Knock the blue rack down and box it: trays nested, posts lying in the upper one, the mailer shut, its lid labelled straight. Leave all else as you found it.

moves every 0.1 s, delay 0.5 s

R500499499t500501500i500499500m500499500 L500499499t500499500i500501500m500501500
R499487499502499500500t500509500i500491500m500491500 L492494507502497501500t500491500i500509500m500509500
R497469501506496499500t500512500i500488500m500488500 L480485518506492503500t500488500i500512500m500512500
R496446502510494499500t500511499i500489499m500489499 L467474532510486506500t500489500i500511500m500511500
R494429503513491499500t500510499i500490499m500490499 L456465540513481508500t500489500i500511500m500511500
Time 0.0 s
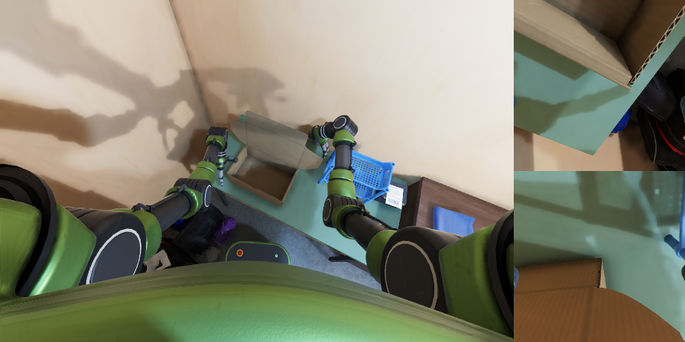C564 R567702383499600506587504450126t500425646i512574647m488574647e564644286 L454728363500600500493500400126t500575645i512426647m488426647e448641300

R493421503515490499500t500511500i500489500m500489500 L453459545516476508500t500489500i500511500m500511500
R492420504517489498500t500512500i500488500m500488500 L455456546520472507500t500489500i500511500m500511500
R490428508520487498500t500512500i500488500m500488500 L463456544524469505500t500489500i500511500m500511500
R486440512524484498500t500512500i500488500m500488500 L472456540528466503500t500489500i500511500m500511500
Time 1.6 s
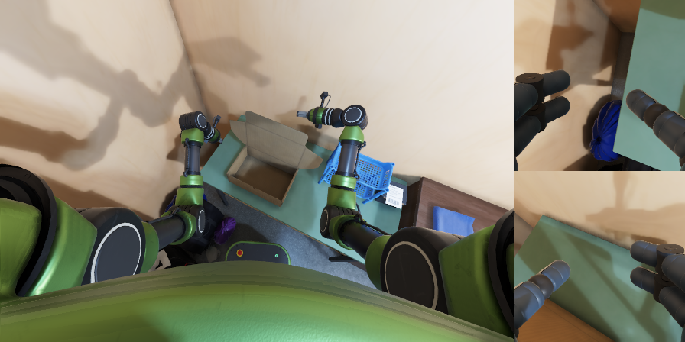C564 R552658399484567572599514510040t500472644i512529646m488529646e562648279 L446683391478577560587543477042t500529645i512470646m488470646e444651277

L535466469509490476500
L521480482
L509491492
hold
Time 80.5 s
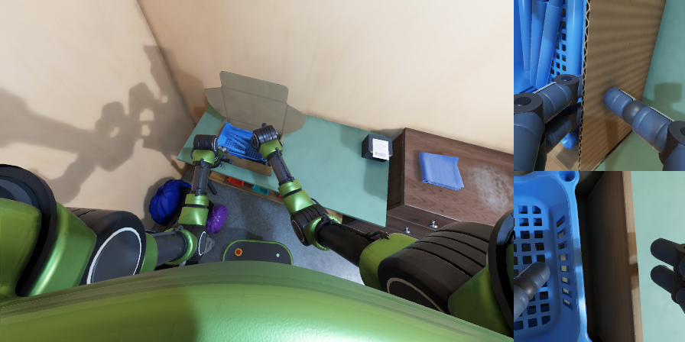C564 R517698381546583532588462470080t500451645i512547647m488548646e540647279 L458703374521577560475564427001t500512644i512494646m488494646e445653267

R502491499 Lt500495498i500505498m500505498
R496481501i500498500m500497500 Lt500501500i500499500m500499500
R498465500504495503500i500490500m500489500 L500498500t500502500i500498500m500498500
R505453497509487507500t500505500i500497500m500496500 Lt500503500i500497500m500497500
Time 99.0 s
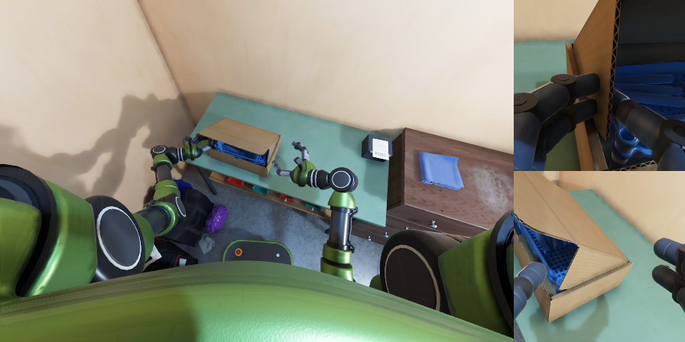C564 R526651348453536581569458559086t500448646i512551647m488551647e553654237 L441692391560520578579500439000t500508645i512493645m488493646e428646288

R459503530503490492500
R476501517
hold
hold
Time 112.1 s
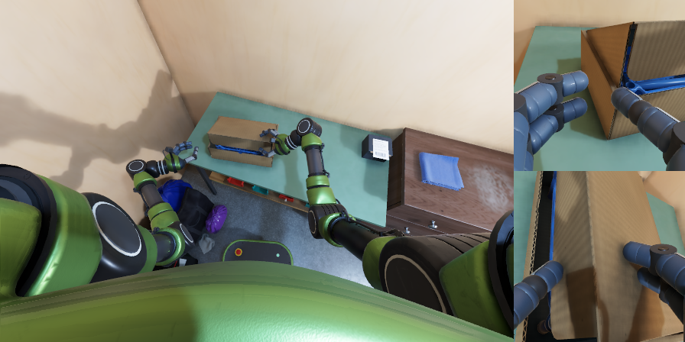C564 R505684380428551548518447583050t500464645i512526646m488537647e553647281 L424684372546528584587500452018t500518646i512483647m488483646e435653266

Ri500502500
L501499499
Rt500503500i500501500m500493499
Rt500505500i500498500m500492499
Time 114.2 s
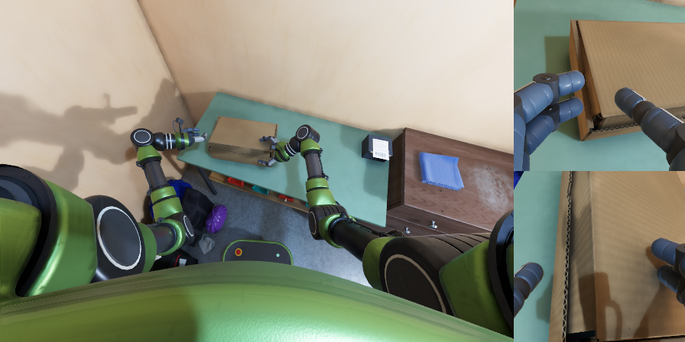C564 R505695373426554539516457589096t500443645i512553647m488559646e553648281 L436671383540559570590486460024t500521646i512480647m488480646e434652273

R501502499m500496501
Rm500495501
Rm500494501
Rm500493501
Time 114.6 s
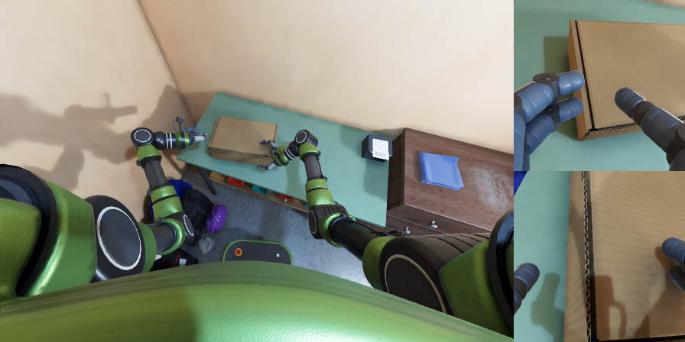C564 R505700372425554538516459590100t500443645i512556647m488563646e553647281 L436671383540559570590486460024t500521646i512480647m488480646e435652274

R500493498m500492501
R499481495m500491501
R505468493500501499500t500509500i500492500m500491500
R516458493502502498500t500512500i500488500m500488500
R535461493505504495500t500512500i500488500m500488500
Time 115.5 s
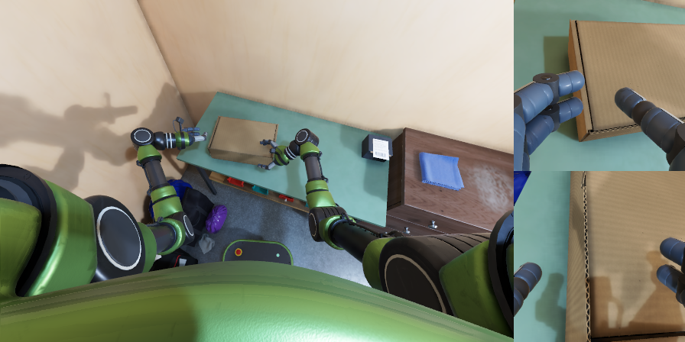C564 R505695370426555539516459590088t500447646i512552647m488552647e553648279 L436671383540559570590486460024t500521646i512480647m488480646e434652273

R583496492511510489500t500512500i500488500m500488500
R583497492511511488500t500505500i500496500m500496500
R583497492511511488500t500507498i500495499m500495499
R583497492511511488500t500503500i500496500m500497500
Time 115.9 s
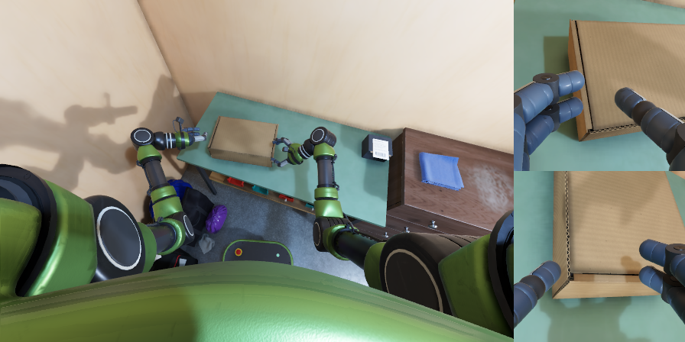C564 R526687369435557550520449584054t500464646i512535647m488535647e557651269 L436671383540559570590486460024t500521646i512480647m488480646e434652274

R583497491511511488500t500503500i500495500m500495500
R583497491511511488500t500502500i500498500m500498500
R583497492512511488500t500511497i500491498m500491498
R583497492512511488500t500503499i500497499m500498499
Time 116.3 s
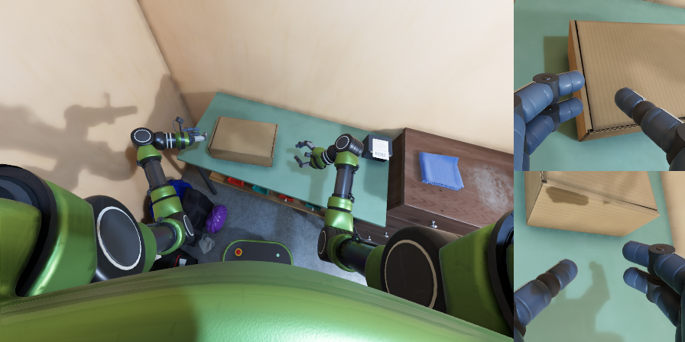C564 R553686367449557564522437574035t500475645i512526647m488526646e560653262 L436671383540559570590486460024t500521646i512480647m488480646e434652274

R583497492511511488500t500507498i500493498m500494498
R583497492511511488500t500495502i500503501m500502501
R584498492511512488500
R584498492511512488500
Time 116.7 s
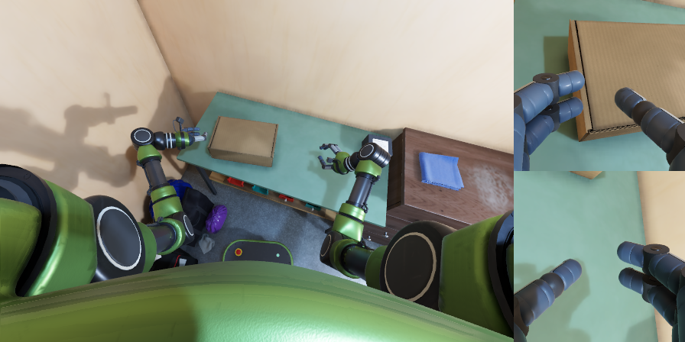C564 R579685365464554576522426563024t500480644i512521646m488521646e562653259 L436671383540559570590486460024t500521646i512480647m488480646e434652274

R584497492511511488500m500502501
R583498492511511488500t500499500
R582498492511511488500
R574507493510511490500
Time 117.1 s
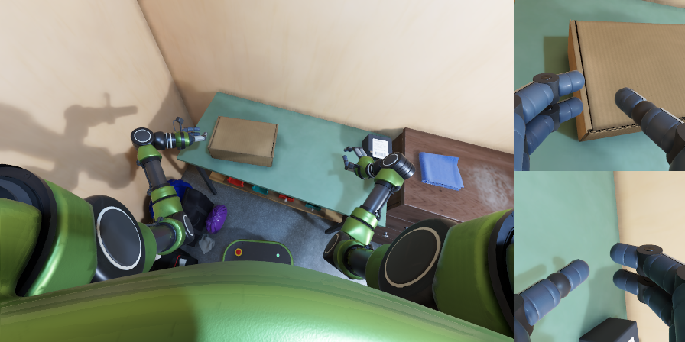C564 R606684363480548586518416551022t500480645i512519646m488519646e565653258 L436671383540559570590486460024t500521646i512480647m488480646e434652274

R561521494508509491500
R542537496506506494500
R523548497
R510545499
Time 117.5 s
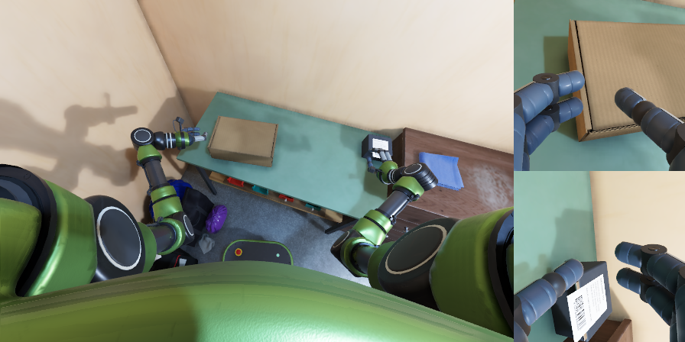C564 R630683361494539592514409540025t500478645i512521646m488521647e570652260 L436671383540559570590486460024t500521646i512480647m488480646e434652274

R502530499
hold
R499504499
hold
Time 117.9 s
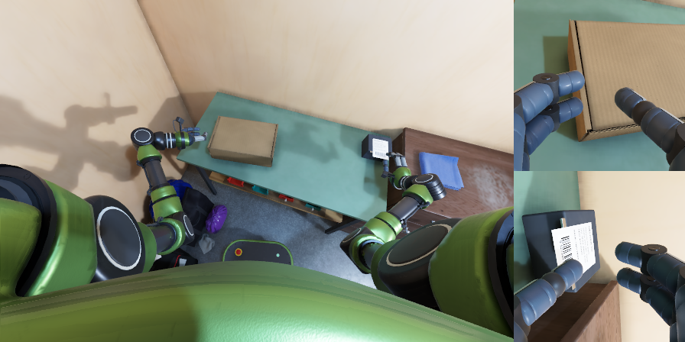C564 R649690360505531595509405531026t500478645i512521646m488521647e577650262 L436671383540559570590486460024t500521646i512480647m488480646e434652274

hold
hold
hold
hold
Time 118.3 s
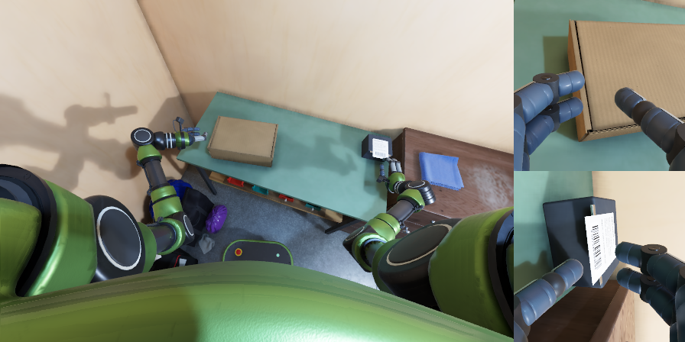C564 R650700359506530595508405530026t500478645i512521646m488521647e579649263 L436671383540559570590486460024t500521646i512480647m488480646e434652274

R499499500
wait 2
R501505509500501499500
R503511518
R505514524
R506512524t500504500i500496500m500496500
R505509521m500495500
R504505518t500505500i500496500m500495500
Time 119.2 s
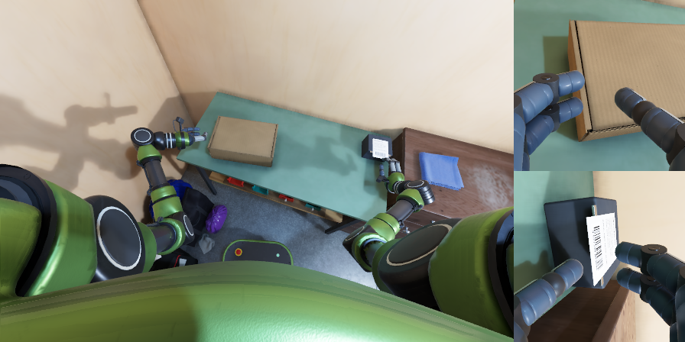C564 R650700360506530595508405530026t500478645i512521646m488521647e579649263 L436671383540559570590486460024t500521646i512480647m488480646e434652274

R503502512t500505500i500496500m500495500
R502500507t500505500i500496500m500495500
R500500503t500505500i500496500m500495500
R500500502t500505500i500495500m500494500
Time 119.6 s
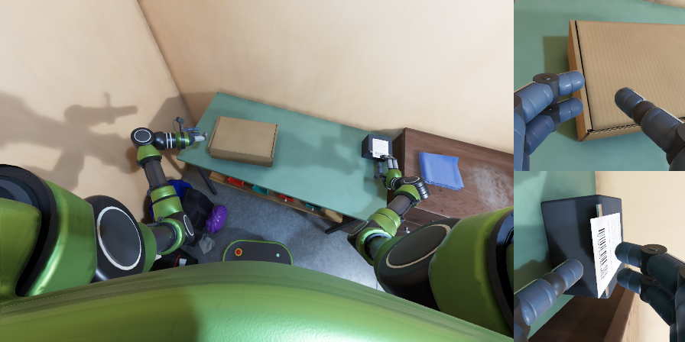C564 R652704367507530595507405530022t500480645i512519646m488519647e584646269 L436671383540559570590486460024t500521646i512480647m488480646e434652274

Rt500505500i500495500m500494500
R500499501t500505500i500495500m500494500
Rt500505500i500495500m500495500
Rt500499500i500495500m500499499
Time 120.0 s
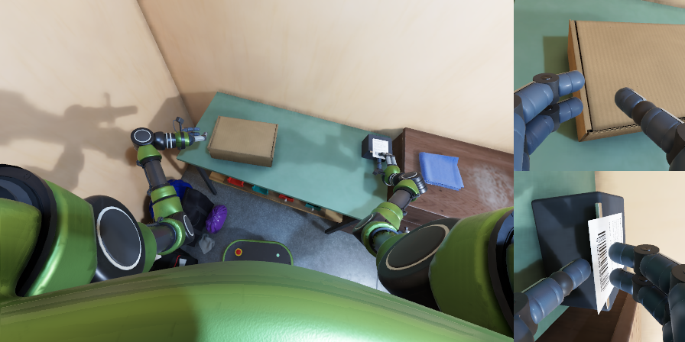C564 R653705371507530595507405530012t500485645i512515646m488514647e586645271 L436671383540559570590486460024t500521646i512480647m488480646e434652274

Rt500504498i500498499m500495498
Rt500513494i500493496m500489495
Rt500521489i500487493m500483492
Rt500522487i500485492m500481490
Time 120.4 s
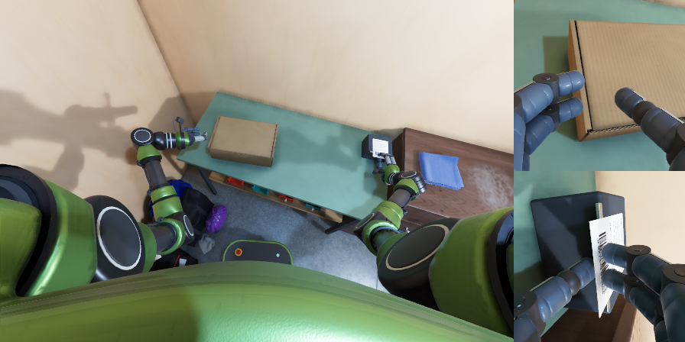C564 R653706372507530595507405530000t500491646i512509647m488508647e587644272 L436671383540559570590486460024t500521646i512480647m488480646e434652274

R499497498m500480490
R498491495t500520488i500485492
R497481491
R496471486
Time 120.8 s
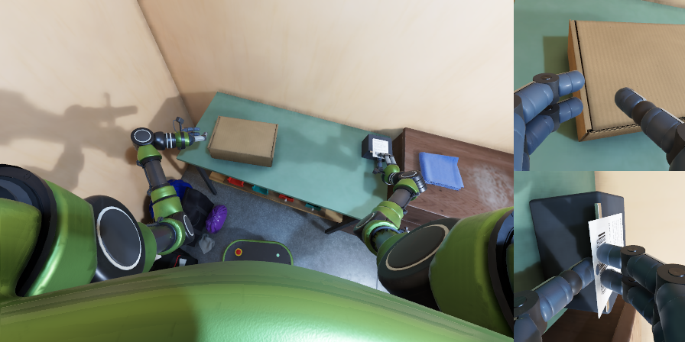C564 R653705372507530595507405530000t500493645i512506646m488507647e587644272 L436671383540559570590486460024t500521646i512480647m488480646e434652274

R495459482t500519489i500484492
R493449482
R485448485 L502500502498500499500
R473454490 L506502508495500498500
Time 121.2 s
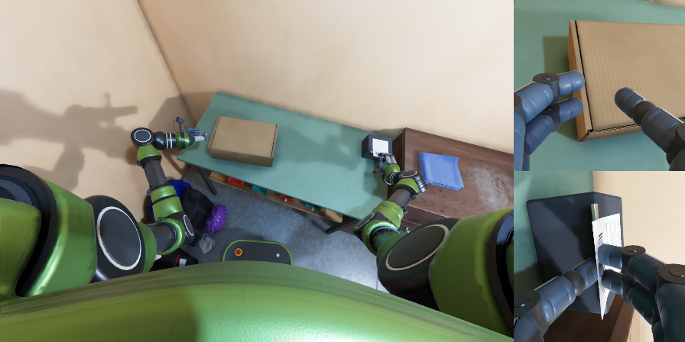C564 R653704372507530595507405530000t500494644i512506646m488506646e586645271 L436671383540559570590486460024t500521646i512480647m488480646e434652273

R455467498 L514506519489499495500
R437480506501499500500 L524511531480497491500
R423490511 L532515543473496488500
R416495514501498500500 L539518552468495486500
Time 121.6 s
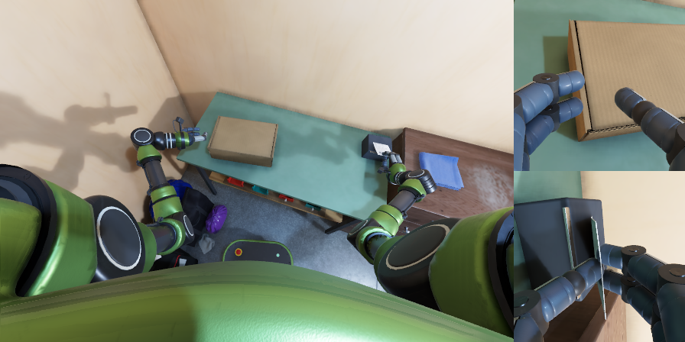C564 R651691367507531595507405530000t500495644i512507646m488506646e580649266 L436671383540559570590486460024t500521646i512480647m488480646e434652274

R414497514 L540518553467495486500
R414497515 L538517549469495487500
R414497514500498500500 L530512537476496490500
R414497514 L519506521485497494500
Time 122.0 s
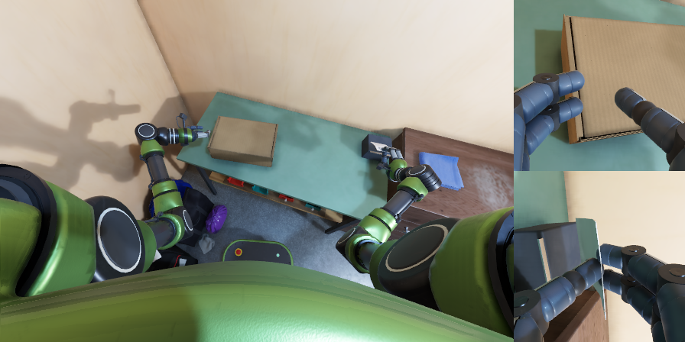C564 R640681366507531595507405530000t500495644i512507646m488506646e572651261 L439673388543564564590478463024t500521646i512480647m488480646e433650280

R414497514 L509502508
R414497513501498501500t500518490
R414498513
R414498514
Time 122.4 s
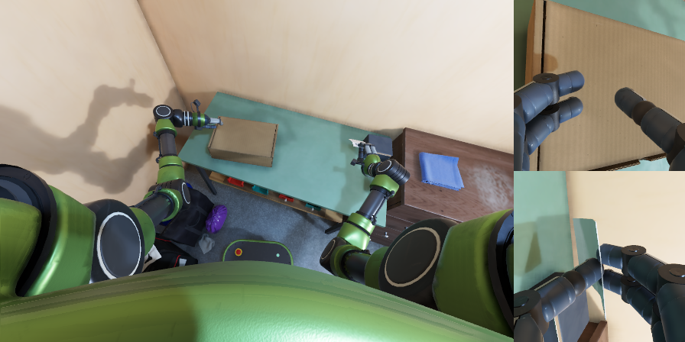C564 R613680371506531595507405530000t500495644i512507646m488506646e560654253 L452680404551576541586453479024t500521646i512480647m488480646e431640301

R414498515500498500500
R414498515
R415498515500498500500
R414498514
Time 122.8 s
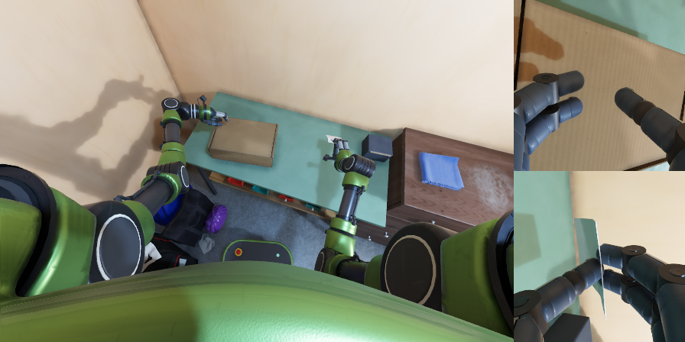C564 R582680376505531595507405531000t500495644i512507646m488506646e555654246 L457682409554578532584447488024t500521646i512480647m488480646e431634310

R414497514501498501500
R414497514
R414497514500497500500
R414497515
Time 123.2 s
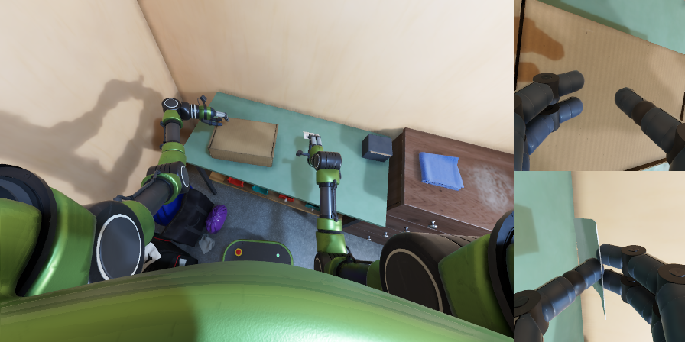C564 R558679381504531595506405531000t500495644i512507646m488506646e554654247 L457682409554578532584447488024t500521646i512480647m488480646e431634310

R414498515
R414498514500498501500
R419497513500498501500
R427497511
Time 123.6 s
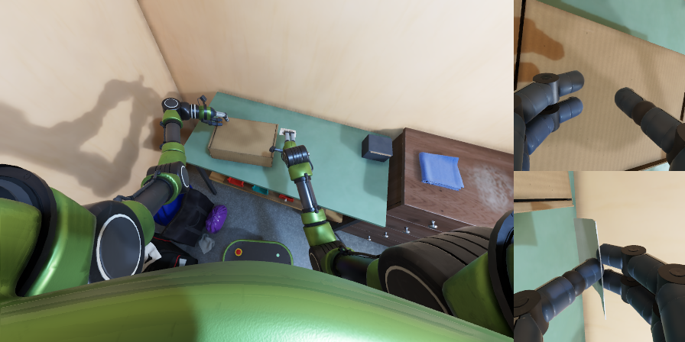C564 R526679386503530595506405530000t500495644i512507646m488506646e550654257 L457682409554578533584447488024t500521646i512480647m488480646e431634310

R444497508
R466498504
hold
hold
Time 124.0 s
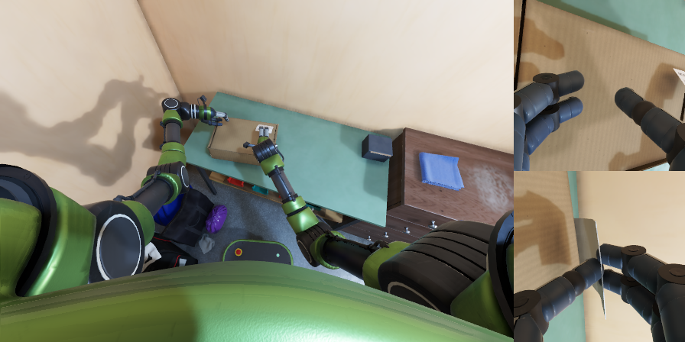C564 R499678391501530595505405530000t500495644i512507646m488506646e540650270 L457682409554578532584447488024t500521646i512480647m488480646e431634310

Rt500517491i500483491
hold
hold
hold
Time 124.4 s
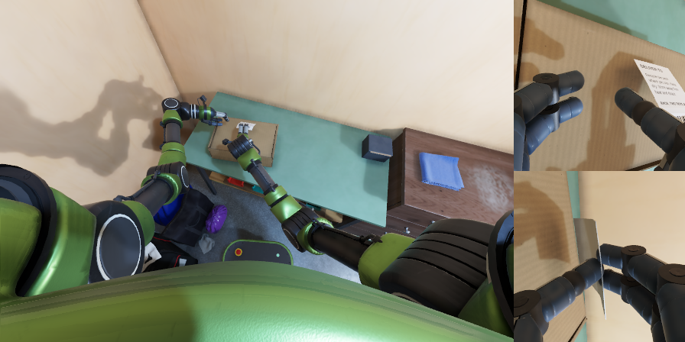C564 R482678394501530595505405530000t500495644i512507646m488506646e533646276 L457682409554578532584447488024t500521646i512480647m488480646e432634309

R502499499
hold
hold
hold
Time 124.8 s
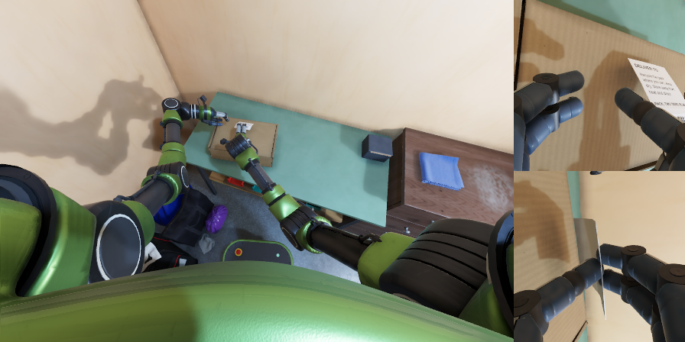C564 R481678394500531595505405531000t500495644i512506646m488506646e532646276 L457682409554578532584447488024t500521646i512480647m488480646e431634310

hold
R501508498499500500500 L513500501
R501517497498500500500 L527501503
R500523495495500501500 L543502505
R500524492493500502500 L552503506
R499523490489499502500 L556505505
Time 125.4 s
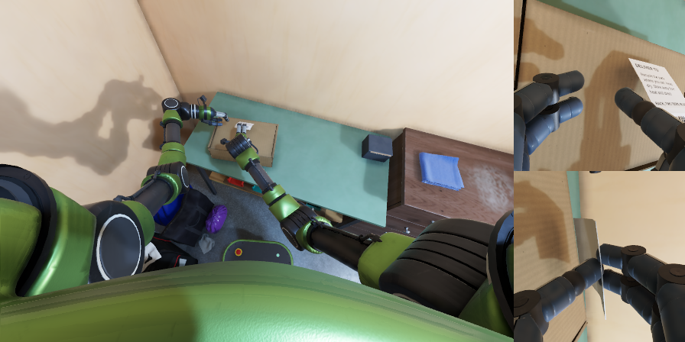C564 R481678394500531595505405531000t500495644i512506646m488506646e532646276 L457682409554578532584447488024t500521646i512480647m488480646e431634310

R499520490486499503500 L555507503
R499513492489500502500 L548513497
L539519493
L525523491
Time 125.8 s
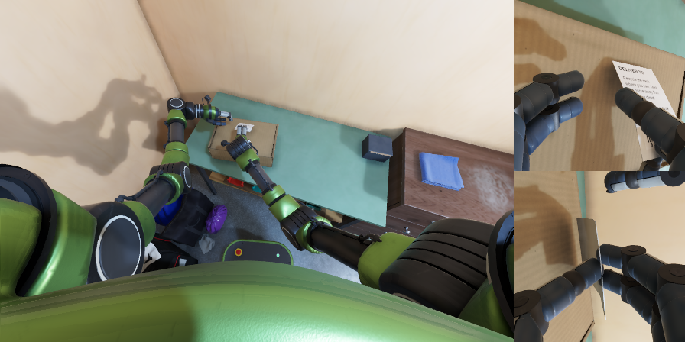C564 R481683394500534594506406533000t500495644i512506646m488506646e533646276 L466682411554578532584447488024t500521646i512480647m488480646e436634310

L512523492
L503520494
L499515497
hold
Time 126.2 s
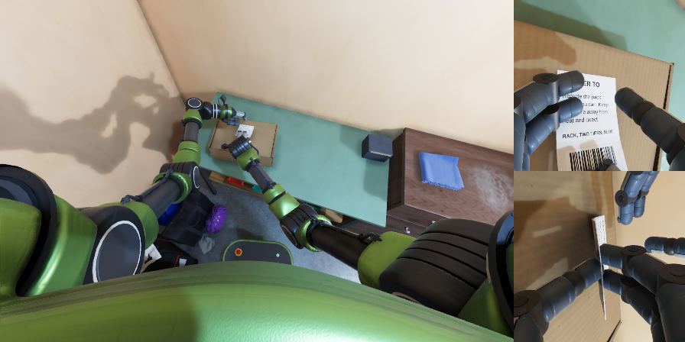C564 R480690391499545589508411545000t500495644i512506646m488506646e532646278 L482686412554578532584447488024t500521646i512480647m488480646e442635310

L500507498
L501505497m500492504
Lm500490505
L502504497m500488505
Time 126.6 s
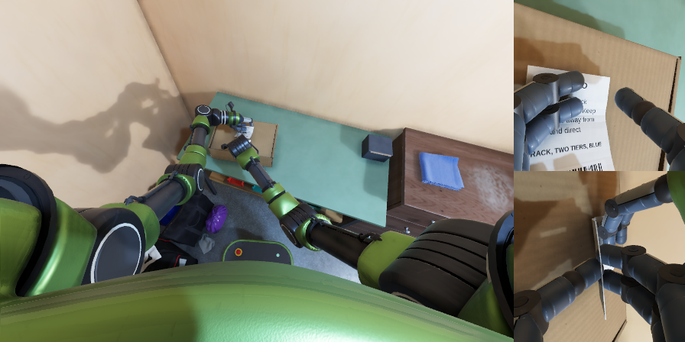C564 R480690391499546589508412546000t500495644i512506646m488506646e532645278 L486693410554578533584447488023t500521646i512480647m488483645e443635310

Lm500487505
R502500500498500501500t500509496i500491496m500490495 Lm500485505
R502499500495499501500t500499500i500499500m500499500 L502506497m500484505
R503499501491499502500t500498500i500501500m500501500 Lm500482505
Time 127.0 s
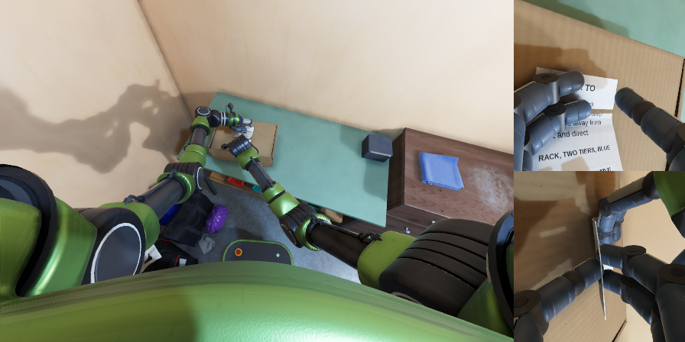C564 R480690391499546589508412546000t500495644i512506646m488506646e532645278 L486694410554578533584447488020t500521646i512480647m488487644e443634311

R503499502488499502500t500498500i500503500m500503500 Lm500481506
R503499503486500503500t500497500i500504500m500504500 Lm500479506
R503499503485500503500t500491500i500508500m500510500 Lm500478506
R503499503485500503500t500482500i500513500m500515500 Lm500477506
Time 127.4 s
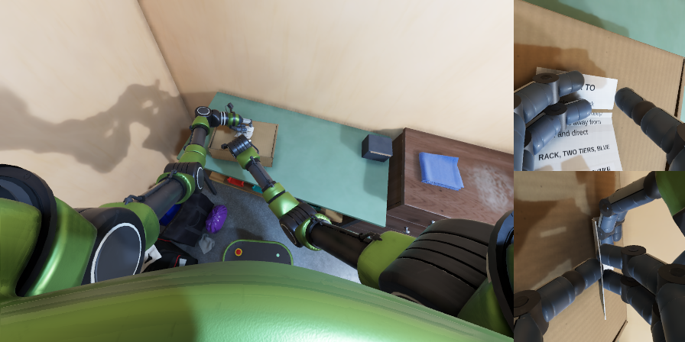C564 R480690391498548588508412548000t500494644i512507646m488506647e532645279 L486693410554578533584447488021t500521646i512480647m488487644e443634312

R503499503485500503500t500482500 Lm500475506
R502500501486500502500t500485500 Lm500474506
R501500498489500502500t500491501i500504501 Lm500473506
R500500493492500501500 Lm500472505
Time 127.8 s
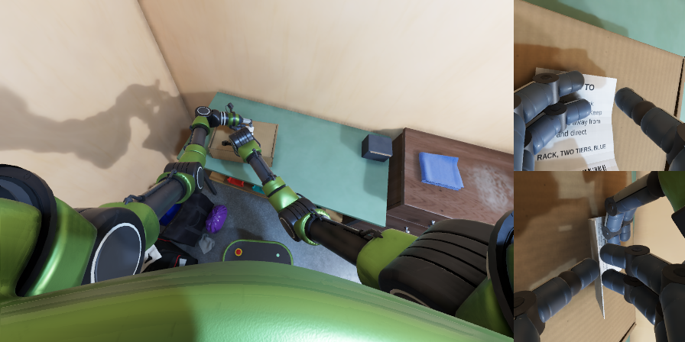C564 R481690392496559580510420559005t500489644i512511646m488511647e531643284 L486693411554578533584447488021t500521646i512480647m488487645e443634312

R499500488t500498501 Lm500470505
R498499485t500499500 Lm500469505
R498499483t500499500 Lm500468505
R498499485t500499500 Lm500467505
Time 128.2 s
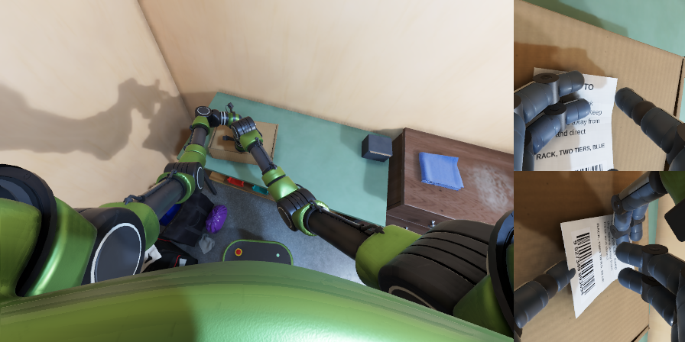C564 R481690392495570572512429570033t500471645i512521646m488522647e530640289 L486693410554578533584447488021t500521646i512480647m488486645e443634312

Rt500504500 Lm500467505
Rt500505500 Lm500467505
Lm500466505
hold
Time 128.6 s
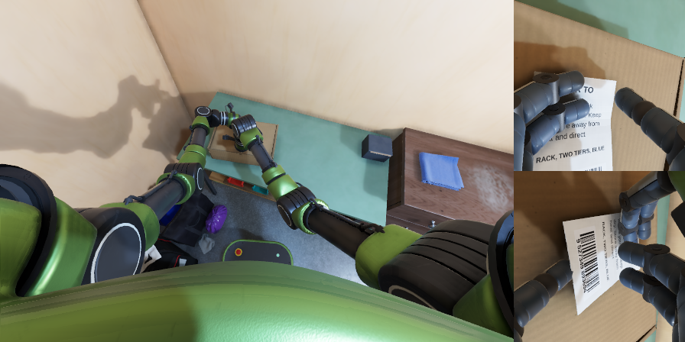C564 R481691389494573568513433573035t500471646i512523647m488523647e529640289 L486693410554578533584447488022t500521646i512480647m488485645e443635311

Rt500501500 Lm500465505
Lm500464504
Lm500464504
R499500501 Lm500463504
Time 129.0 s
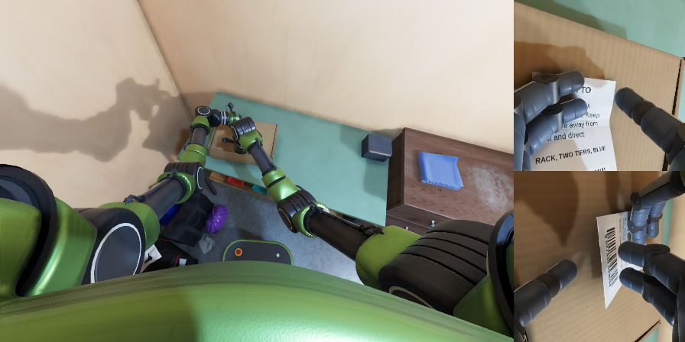C564 R480690387494573568513433573031t500475646i512523647m488523647e530641288 L486693411554578533584447488022t500521646i512480647m488484645e443634312

hold
R499501501 Lm500462504
Lm500461504
hold
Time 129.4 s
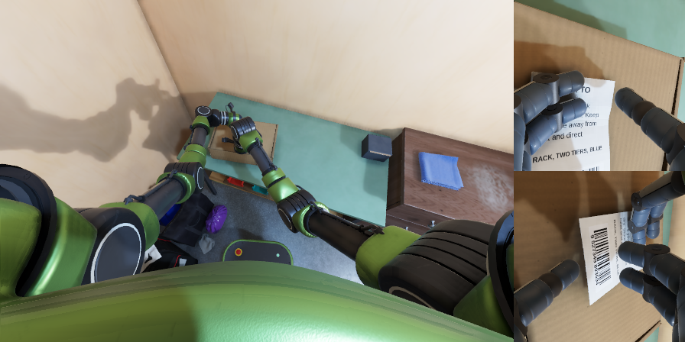C564 R480690387494573568513433573030t500476645i512523647m488523647e529641288 L486693411554578533584447488023t500521646i512480647m488483646e443634312

hold
R498494490 L500502499m500460503
R497487479 L500494499
R499481465500501502500 L501491502
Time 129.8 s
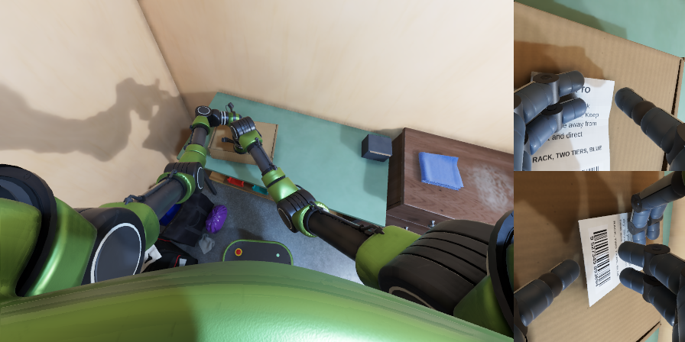C564 R480691388494573568513433573030t500476645i512523647m488523647e529640289 L486693411554578533584447488023t500521646i512480647m488483646e443634312

R504477457501503504500t500496500i500504500m500504500 L501493505
R517477452503508509500t500488500i500513500m500512500 L501501507m500471501
R531478450505513513500t500486500i500514500m500514500 L500510507m500478500
R543480449506517517500 L499516505m500483500
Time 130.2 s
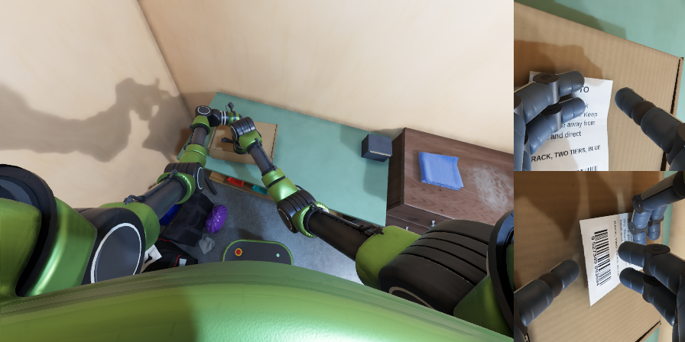C564 R479689385494573568513433573030t500476645i512523647m488523647e530642286 L486692410554578532584447489025t500521646i512480647m488478648e443635311

R550480450507520520500 L499517503m500487501
R553480451507521521500 L501510501m500487502
R553481452507521521500 L503502498m500487503
R549482455507519520500 L503497490m500487504
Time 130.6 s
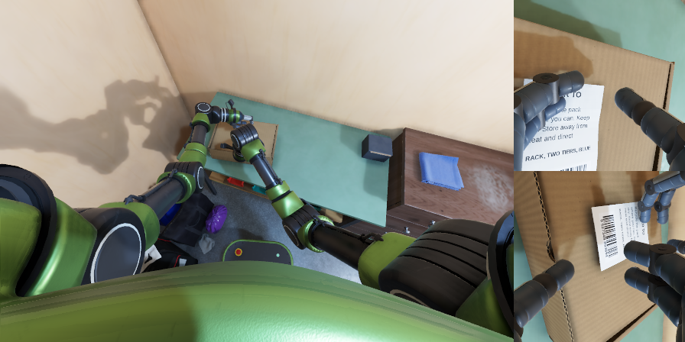C564 R484682371493571570523433570049t500466646i512533647m488532647e537649273 L487689413554578532584447488032t500521646i512480647m488465649e443633313

R542484461506516517500i500501500 L502496482m500489503
R528489472505511512500 L499503476m500493502
R515493484 L496510474m500496501
L495514481m500499501
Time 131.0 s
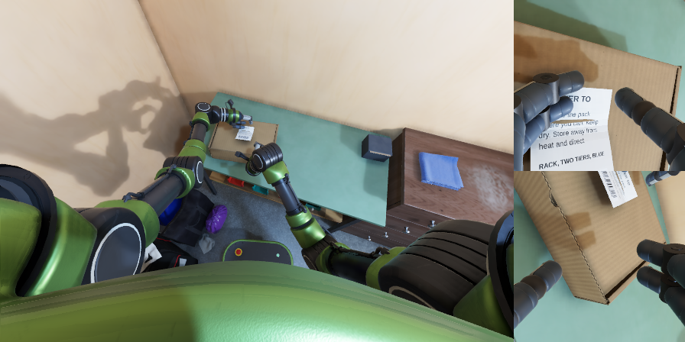C564 R497676357494565576548435559059t500461646i512537647m488537647e548654257 L486691414553578533584447489028t500521646i512480647m488472647e443631316

L496515489m500499501
L499509494m500497501
L502501495m500494501
L502495489
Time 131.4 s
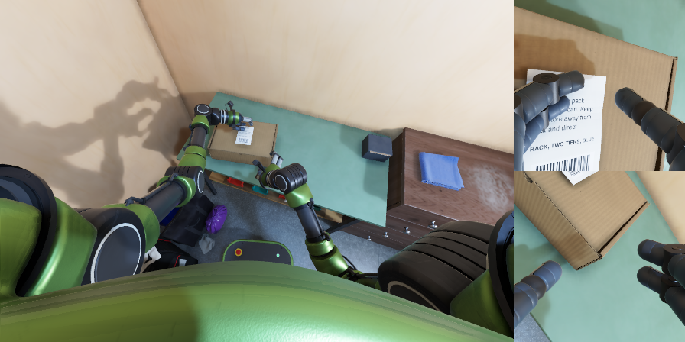C564 R510671345496559580568443546059t500461646i512538647m488537647e560654234 L485690408553578533584447488029t500521646i512480647m488470649e442637307

R501500499 L501492483
L498497479m500494501
L496504479m500497500
L496511484m500505499
